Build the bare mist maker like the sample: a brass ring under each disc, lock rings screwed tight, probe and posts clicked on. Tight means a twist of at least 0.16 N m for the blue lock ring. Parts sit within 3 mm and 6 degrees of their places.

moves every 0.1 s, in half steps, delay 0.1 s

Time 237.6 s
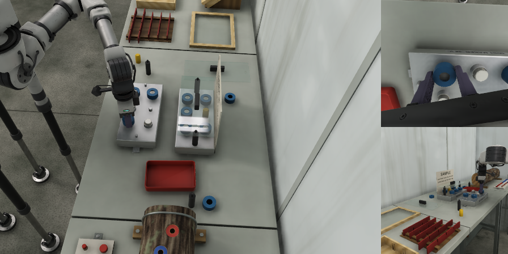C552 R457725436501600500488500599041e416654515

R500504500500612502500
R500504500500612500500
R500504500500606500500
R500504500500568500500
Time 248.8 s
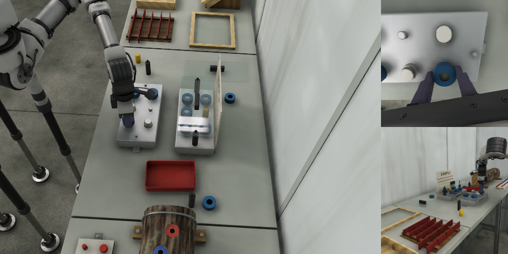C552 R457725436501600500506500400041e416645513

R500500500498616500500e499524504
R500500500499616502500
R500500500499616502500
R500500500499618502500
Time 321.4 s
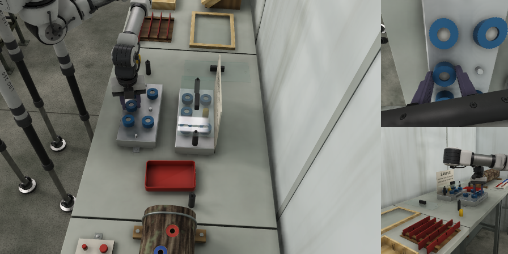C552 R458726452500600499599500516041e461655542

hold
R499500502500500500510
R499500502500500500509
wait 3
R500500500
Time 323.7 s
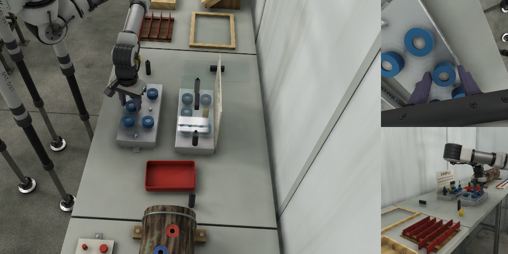C552 R458726453500600500404500528050e461649541

R500500500500384498500
R500500500500384500500e500496498
R500500500500382500500
R500500500500382500500
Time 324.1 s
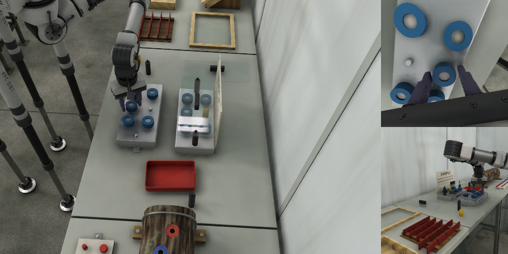C552 R458726453500600500416500445050e461647540

R500500500500400500500
R500500500500428500500
R500500502500456500485
hold
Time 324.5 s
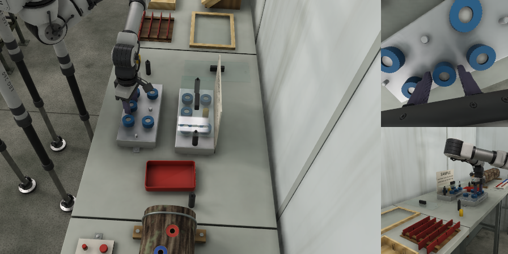C552 R458726452500600500474500403050e461645540

R500500500500496500500
hold
hold
hold
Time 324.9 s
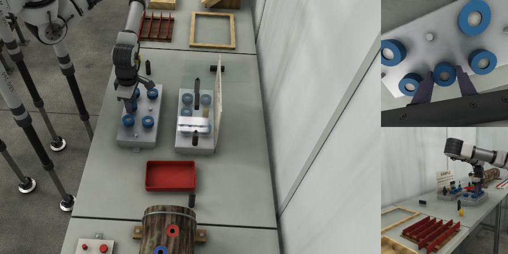C552 R458726452500600499483499402042e460644540

R500500500500518500500
R500500500500546500493
R500500500500576500504
R500500500500600500500
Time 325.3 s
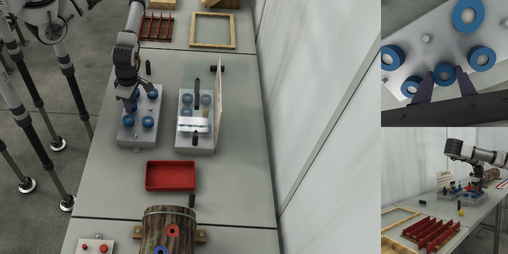C552 R458726453500600499467499405041e461645540

R500500500500612500500
R500500500500614500500
R500500500500614500500
R500500500500616500500
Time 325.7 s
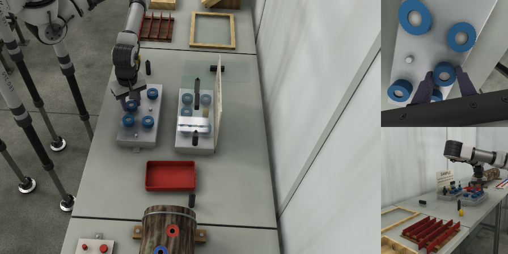C552 R458726453500600500410500457041e461647540

R500500500500616500500e501518506
R500500500500616500500
R500500500500616500500
R498500500500616502500
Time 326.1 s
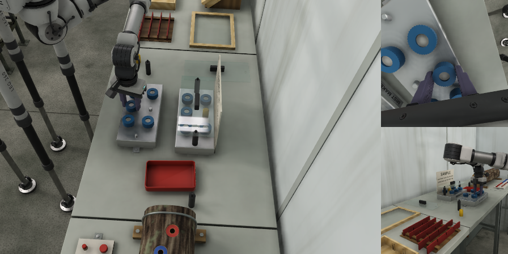C552 R458726453501600500409501540041e461650541

R498500500500616502500
R498500500500616502500
R498500500500614502500
R498500500500614502500
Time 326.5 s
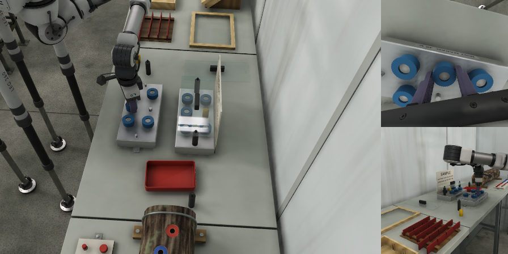C552 R458726453501600500472501596041e461652541

R498500500500608502500
R498500500500596502500
R498500500500584500500
R498500500500574500500
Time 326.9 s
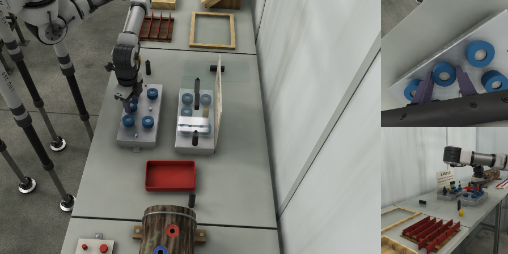C552 R458726452500600499548500588042e461653541

R500500500500566500500
R500500500500556500500
R500500500500540500500
R500500500500520500500
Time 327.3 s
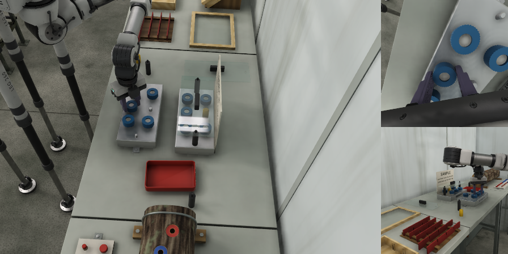C552 R458726453500600499583500556042e461654542

hold
hold
R500500500500502500510
R500500500500502500509
hold
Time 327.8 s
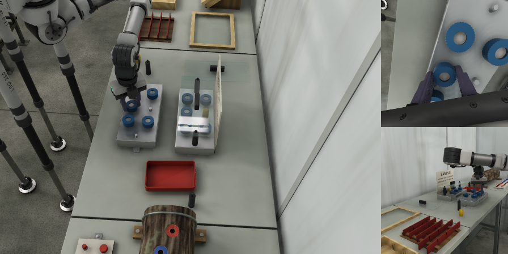C552 R458726453501600499587500549042e461654542

hold
hold
hold
hold
hold
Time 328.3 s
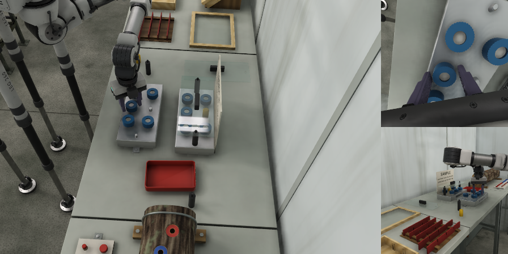C552 R458726453501600499587500548051e461654542

R500484500
R500464502500498500484
R505444513502492501500
R511432528502482501500
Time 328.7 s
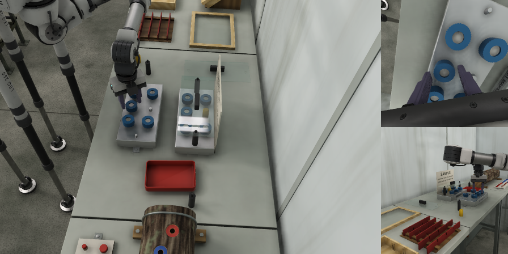C552 R458721453500600500587500549051e461652542

R521440552502474501500
R532458577502470501500
R537478590503466503500
R536492594503464503500
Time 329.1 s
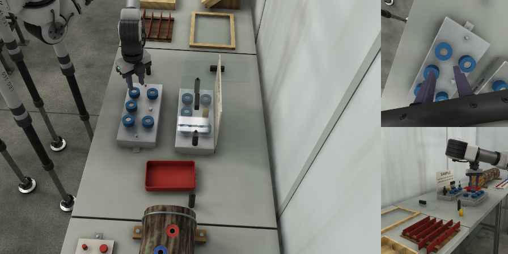C552 R463709466499600501575500566035e451646552

R530500595505462503500
R523506599505460505500
R513512600503460505500
R500518599503460503500
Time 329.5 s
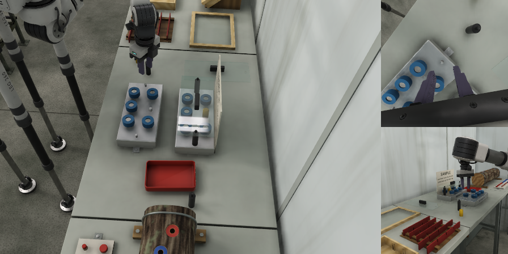C552 R469710487495600503553500585035e434647565

R483522597503460503500
R472526594503462503500
R465530591503464503500
R460530586503466503500
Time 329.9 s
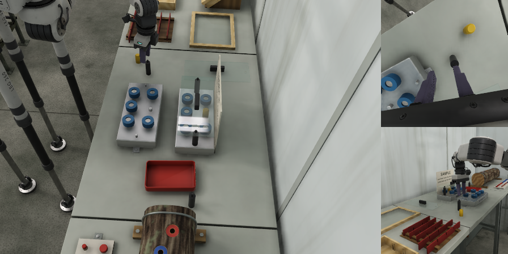C552 R465715508492600502526500596035e415650574

R459530583501470504500
R461528576501474504500
R472522559501482504500
R481514540500490502500
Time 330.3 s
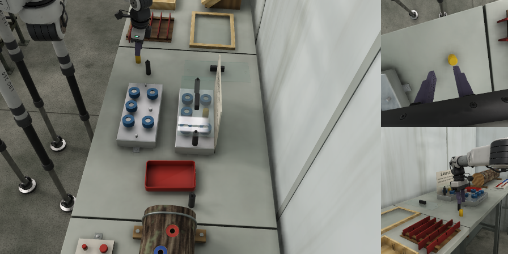C552 R457721525489599501505500600035e394653578

R490506519
hold
hold
hold
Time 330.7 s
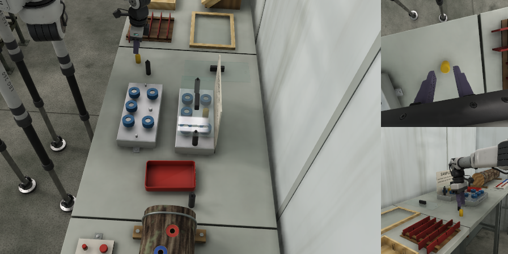C552 R455722529488599500502500600035e388654578

R500500500
R502510500
R504528501
R504542501
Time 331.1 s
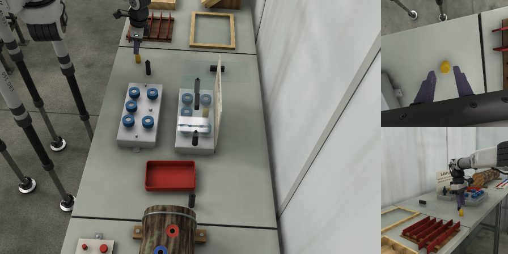C552 R455724529488599500502500600035e388654578

R502546500
R500540500
R500530500
R500520500
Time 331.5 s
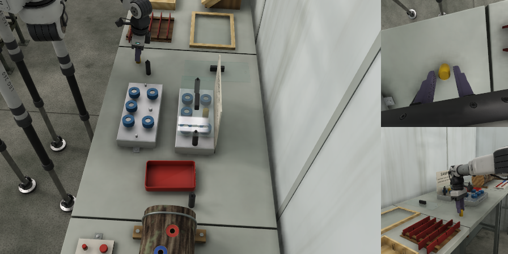C552 R456733529488599500502500600035e390659579

R500510500
R500504500
hold
R500500500500500500466
hold
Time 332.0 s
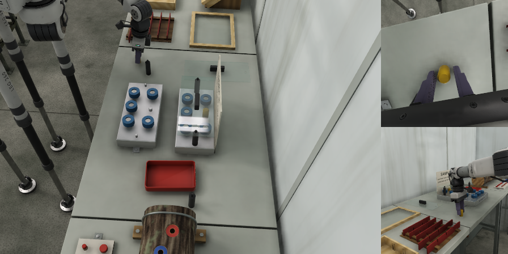C552 R456735529488599500502500600035e390660579

hold
hold
hold
hold
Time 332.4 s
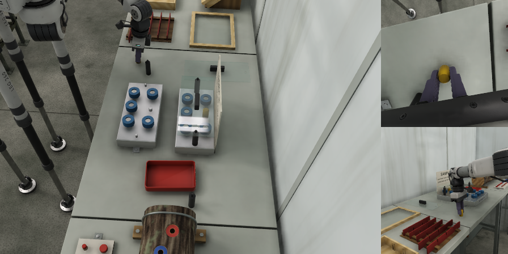C552 R456735529488599500502500600021e390660579

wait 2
R500482498
R501458496
R504434484
R508422467
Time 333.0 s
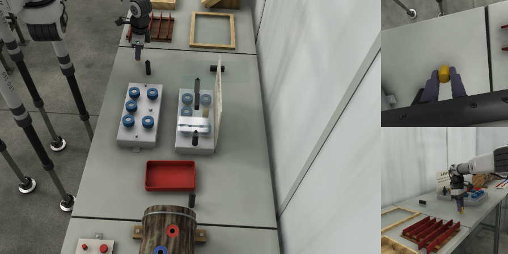C552 R456729528488599500502500600021e390658579

R515432438
R522452416
R526474400
R527490394
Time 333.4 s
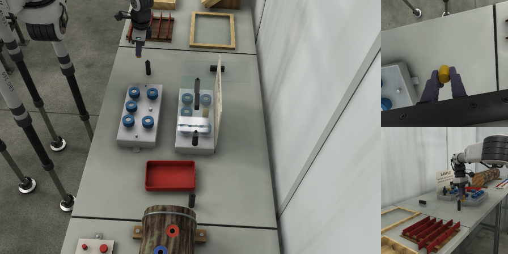C552 R459716514488599501502499600021e400650577

R526498392500498500500
R526500392
R528500392
R528500392
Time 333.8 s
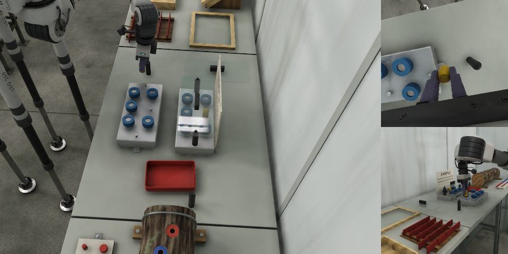C552 R465715490488599501502499600021e426648569

R528502392
R528502392
R527500394
R524500401
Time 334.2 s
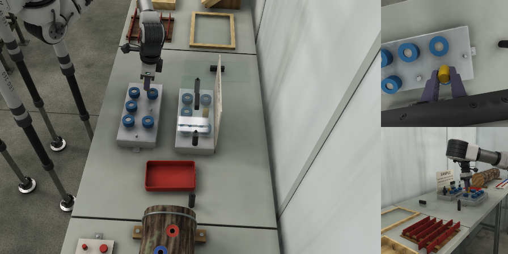C552 R471716467487599501502500600021e449647553

R518500423
R512500450
R506500476
hold
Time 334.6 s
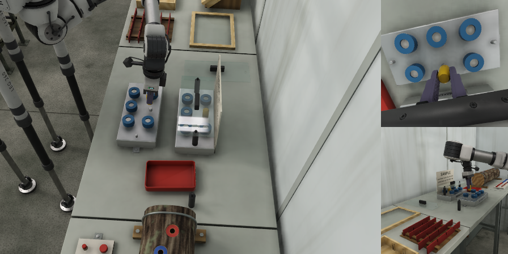C552 R475716452487599500502500600021e462647539

hold
hold
R500520500500500498500
R500538500
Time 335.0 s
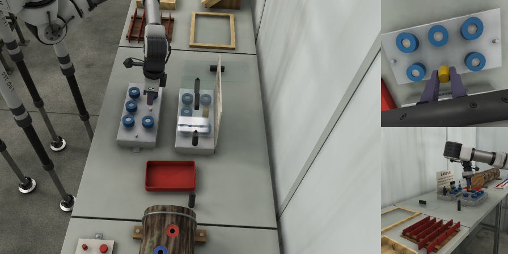C552 R475716452488599500502500600021e462647538

R500536500
R500524502
R500518502
R500518500
